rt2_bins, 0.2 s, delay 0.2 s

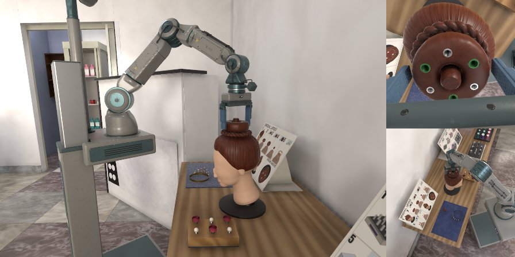R 359 -446 1048, 1 1 -100, -99 11 -1, 110. Camera -260 -1018 1183, 58 80 -18, 81 -59 -2

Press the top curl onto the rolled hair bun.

0 138 140 148 129 129 128 0
